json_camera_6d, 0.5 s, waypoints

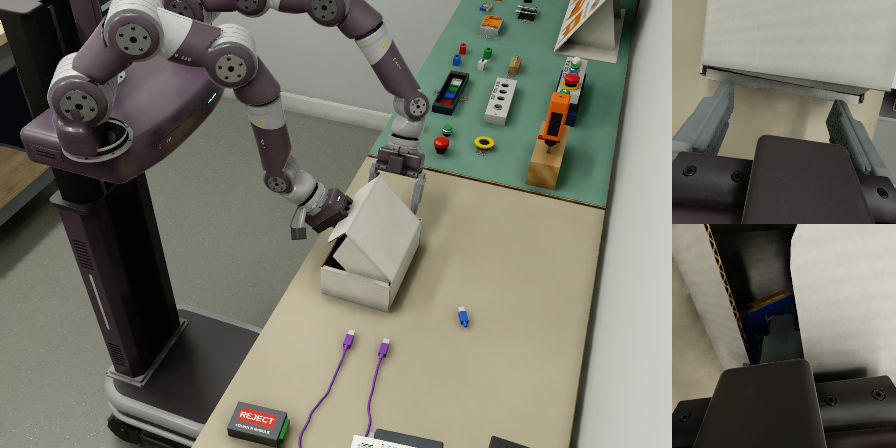R 53 29 1457, 73 59 36, 64 -37 -68, 0. L 124 -43 1518, -16 94 29, -93 -24 27, 90. Base. Camera 1059, 0 -75 -66
{"right": {"position": [0.053, 0.029, 1.457], "rotation": [0.262, -0.719, 0.644, 0.635, -0.373, -0.676], "gripper": 0.000}, "left": {"position": [0.124, -0.043, 1.518], "rotation": [-0.326, 0.222, -0.919, -0.931, -0.243, 0.272], "gripper": 0.090}, "base": [0.000, 0.000, 0.000]}

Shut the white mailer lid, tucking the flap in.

{"right": {"position": [0.064, 0.036, 1.457], "rotation": [0.261, -0.721, 0.642, 0.641, -0.368, -0.673], "gripper": 0.000}, "left": {"position": [0.123, -0.038, 1.521], "rotation": [-0.330, 0.229, -0.916, -0.931, -0.241, 0.275], "gripper": 0.090}, "base": [0.000, 0.000, 0.000]}
